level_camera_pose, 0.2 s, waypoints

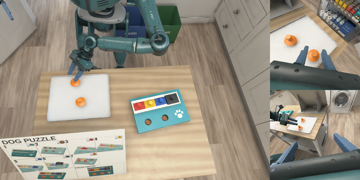R -582 634 595, 47 51 -72, -84 0 -55, 110. L -258 787 415, -52 71 -49, -68 0 73, 40. Base. Camera 876, 6 91 40, 100 -7 0
R355658399547551428416500445110 L435697354448571451432500573040 B500500500

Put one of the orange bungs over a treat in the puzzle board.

L434700354448570452432500574040
